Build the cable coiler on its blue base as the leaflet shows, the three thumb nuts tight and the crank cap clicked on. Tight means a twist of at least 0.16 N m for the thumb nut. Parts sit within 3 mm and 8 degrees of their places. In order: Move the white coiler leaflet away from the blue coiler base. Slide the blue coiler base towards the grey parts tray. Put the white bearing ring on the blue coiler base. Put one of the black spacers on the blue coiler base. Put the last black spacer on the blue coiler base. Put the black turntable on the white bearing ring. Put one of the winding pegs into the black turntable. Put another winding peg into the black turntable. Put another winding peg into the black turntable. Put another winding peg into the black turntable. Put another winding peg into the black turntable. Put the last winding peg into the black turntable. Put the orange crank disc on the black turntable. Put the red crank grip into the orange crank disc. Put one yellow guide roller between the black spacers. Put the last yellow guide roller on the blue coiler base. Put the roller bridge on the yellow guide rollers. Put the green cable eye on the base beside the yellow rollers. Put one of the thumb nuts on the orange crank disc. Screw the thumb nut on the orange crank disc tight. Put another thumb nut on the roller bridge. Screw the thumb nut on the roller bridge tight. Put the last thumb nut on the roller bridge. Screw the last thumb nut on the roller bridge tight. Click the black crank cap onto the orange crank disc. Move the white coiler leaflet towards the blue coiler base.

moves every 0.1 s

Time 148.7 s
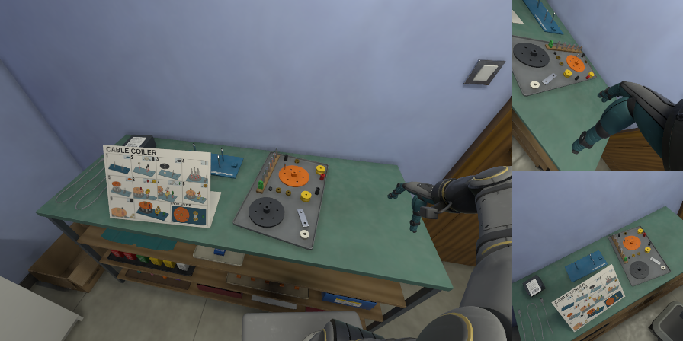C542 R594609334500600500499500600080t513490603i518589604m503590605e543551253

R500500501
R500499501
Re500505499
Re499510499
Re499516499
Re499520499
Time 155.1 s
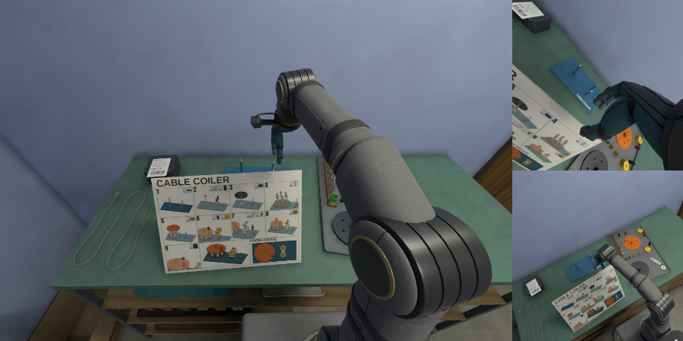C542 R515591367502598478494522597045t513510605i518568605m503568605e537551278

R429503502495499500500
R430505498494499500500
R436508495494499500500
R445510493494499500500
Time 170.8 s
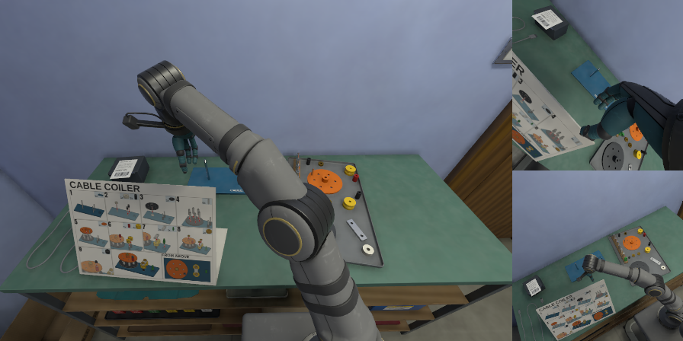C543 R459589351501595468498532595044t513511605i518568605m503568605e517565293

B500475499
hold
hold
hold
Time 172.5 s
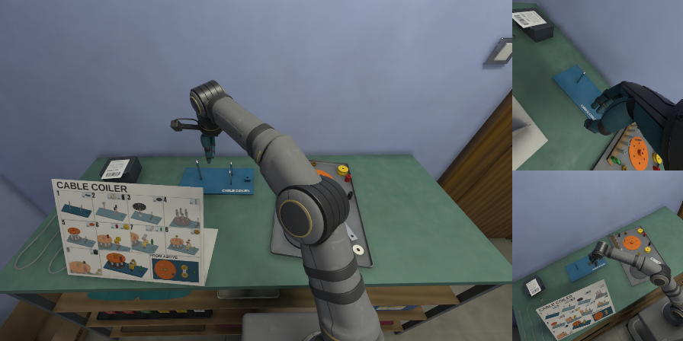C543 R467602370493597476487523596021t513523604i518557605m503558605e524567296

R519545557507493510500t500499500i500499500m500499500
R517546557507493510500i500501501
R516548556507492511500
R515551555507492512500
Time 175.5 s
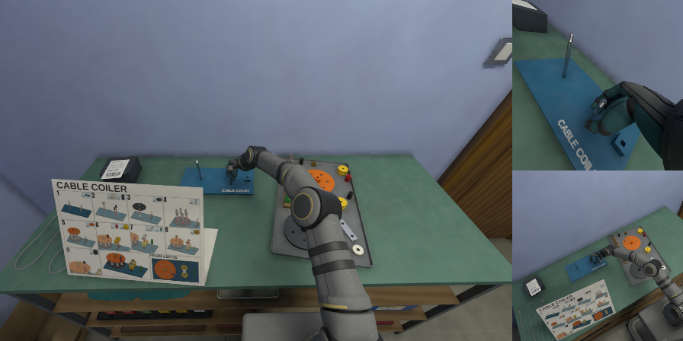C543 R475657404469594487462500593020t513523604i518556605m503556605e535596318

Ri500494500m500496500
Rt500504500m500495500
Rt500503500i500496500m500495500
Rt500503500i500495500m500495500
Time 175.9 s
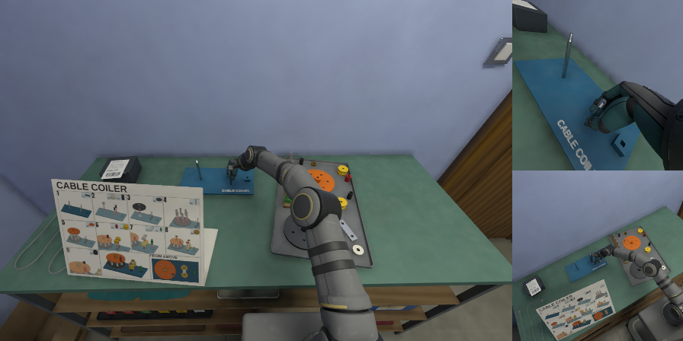C543 R475657404469594487462500593011t513527604i518550605m503551605e535597318

Rt500503500i500495500m500495500
Rt500504500i500495500m500495500
Rt500504500i500495500m500495500
Rt500504498i500496498m500499499
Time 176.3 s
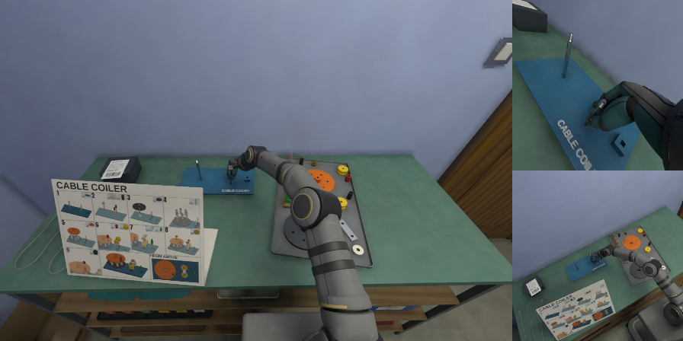C543 R475657404469594487462500593002t513530605i518545606m503544605e535597318

Rt501514494i499490495m500497497
Rt503523489i498485492m500494496
Rt503525488i498485492m501493496
Rt503525488i498485492m501492496
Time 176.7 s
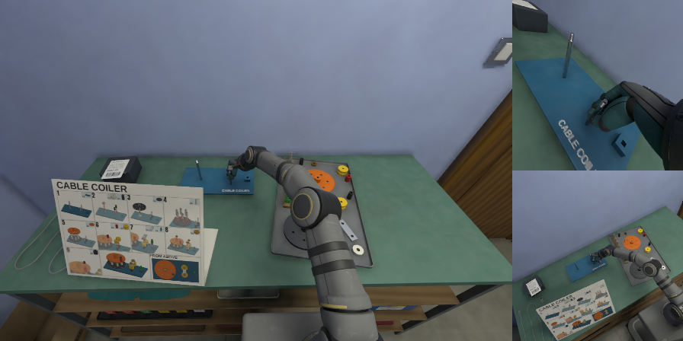C543 R474657404469594487462500593000t513532603i518541604m503545604e535597318

Rt503527485i498485491m501490494
R502499500t504530483i498484490m501487493
R504499499t504531482i498483490
R508499497i499482489m503487493
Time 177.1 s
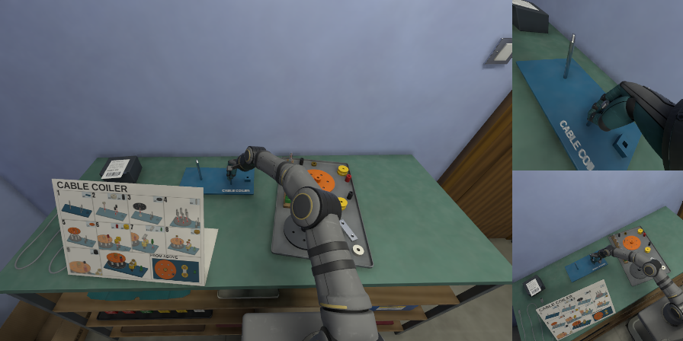C543 R474657404469594487462500592000t514535603i517539603m501545604e535596318

R511499494m504486493
R515500489t504530482i498481489m504484492
R519500485m504483491
R524501479i498477487m503483491
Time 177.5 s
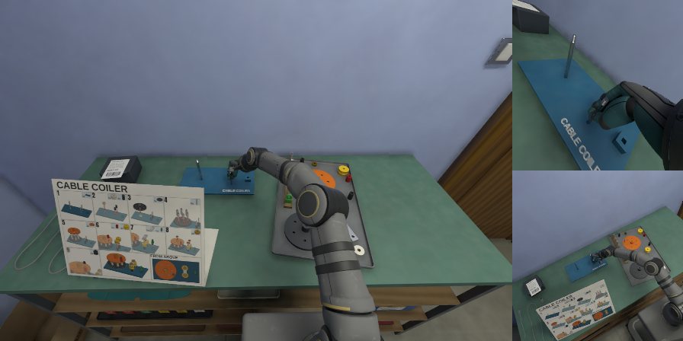C543 R476657401468594488462499593000t513539602i518544605m501550608e539592316

R528501475i497475486
R532501470i496472485m503479489e532475487
R533500467
R533500467
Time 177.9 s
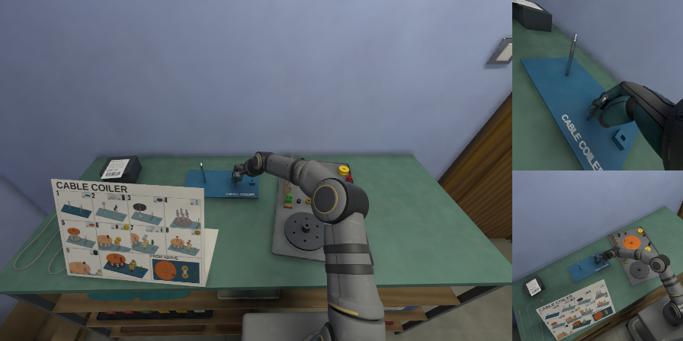C543 R483657395469594488462499592000t516544600i520549607m502553609e546585312

R532500468t502520486
R530500472t503516489m500496498
R528500475
R523500478t503517488
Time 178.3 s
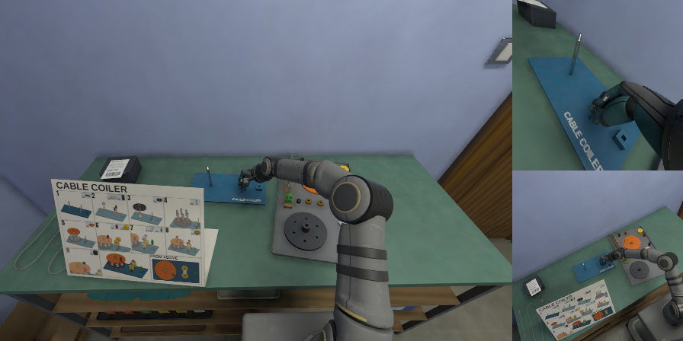C543 R489657387470594486462501592000t516547598i520551607m504531598e553580308

R520500481m500502502
R516500485
R514500489
R509500495m500501500
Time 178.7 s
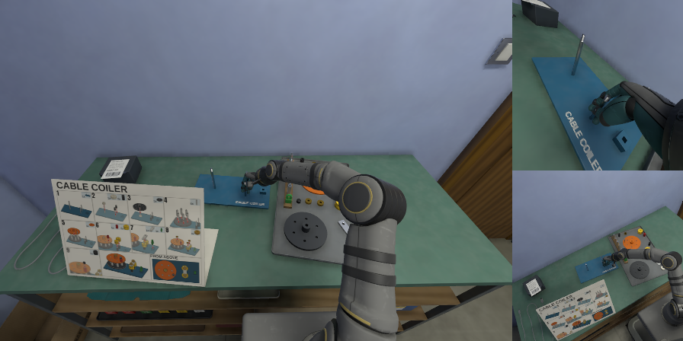C543 R492657383470594486462502592000t516548598i520551607m504533600e556577306

R504500501
R499500505
R496499508
R496499507
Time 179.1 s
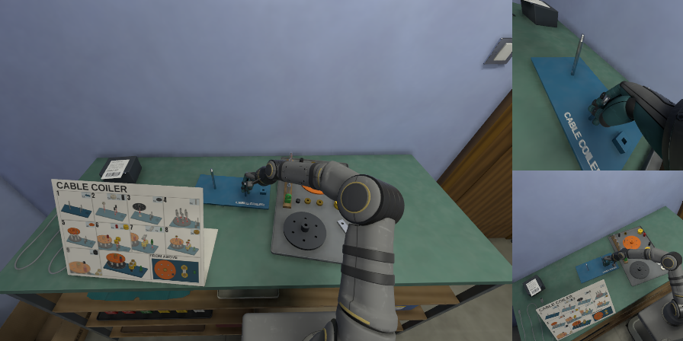C542 R490650386470594486462502592000t516545599i520548607m504530597e553571309

Rt502521485m500504503
R497499505t502521485i495471485m500506505
hold
Rt502523485m499508506
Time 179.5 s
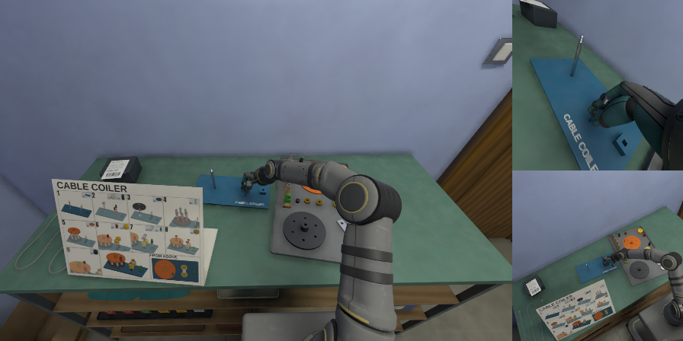C542 R490654397469594486461501592000t515543600i519546606m505528596e554576321

hold
R500501501500500500500
Rt503525483m499508506
Rt503524485i495470484m499506505
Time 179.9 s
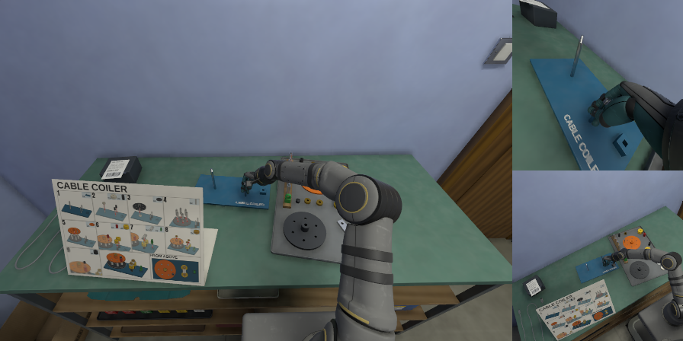C542 R491654396469594486461501592000t515544600i519546606m505528598e554576320

hold
R500500501500500500500i495469482
Rt502524484i494468482
Rt503525483i494468482
Rt502524482i495470483
Rt502522483i495473486m500506504
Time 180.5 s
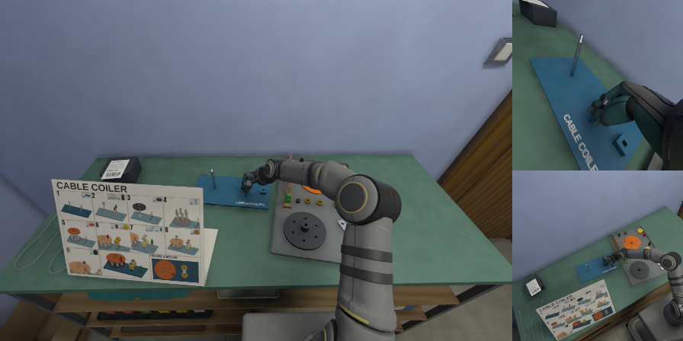C542 R491654396470594485461502592000t515544601i520546607m505528598e554576320

R500500501t500510492i498487495m500503502
R499499503502500501500t499497499i501502501m501500500
R498499504t498497499i501504501m500501500
R499499504t498496499i500505501m499503501
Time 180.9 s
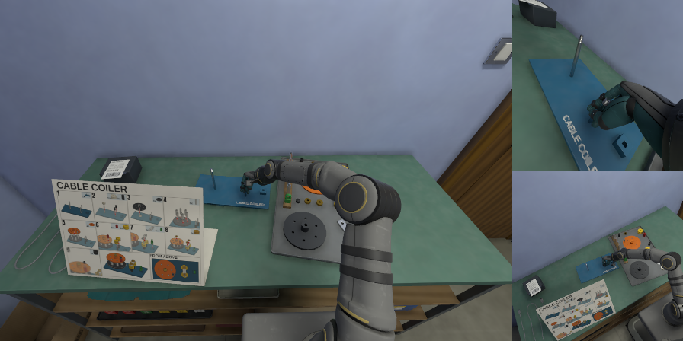C542 R491654397469594486461501592000t516540600i522549607m505526596e554576320

R499499503501500501500t498497499i500504501m499505502
Rt498497500i500504501m500507503
Rt496487502i499507500m500522508
Rt496477503i499510499m497537510
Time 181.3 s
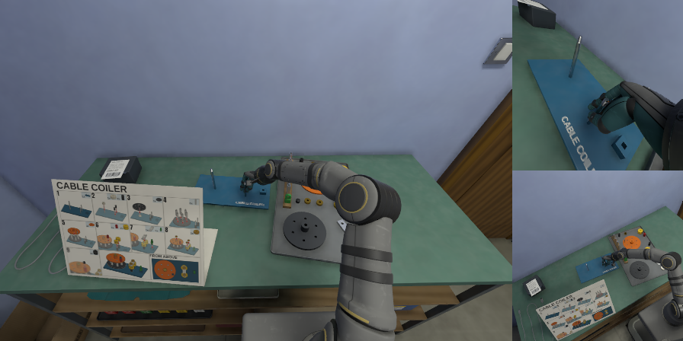C542 R490654397469594487461500592000t515535600i521553608m505531597e554576320

Ri499511499m498535507
Rt498488501i498508498m500535504
Ri498503498m502517501
Rt500500501m501500501
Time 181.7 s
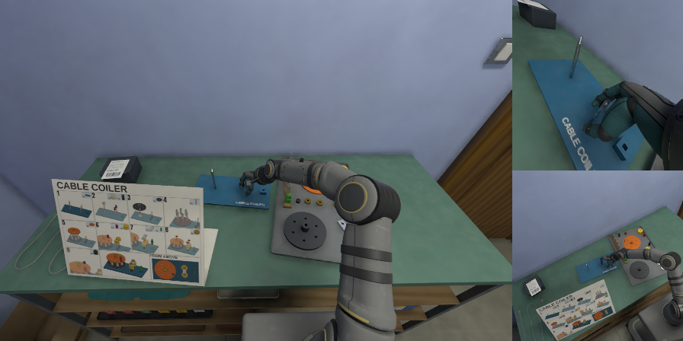C542 R489650388469594487462500593037t512516603i519562606m504570604e552572310

Rt500501501m500492501
R501499500t501501501m499491501
R501495500
R501490500t501501501
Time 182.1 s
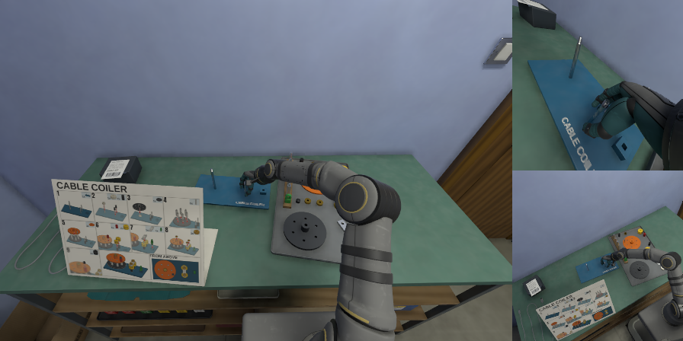C542 R489650388469594487462500593032t512517604i518561606m503561605e552572310

R501478500i499499500
R500464500t500501501
R500453500
R500446500
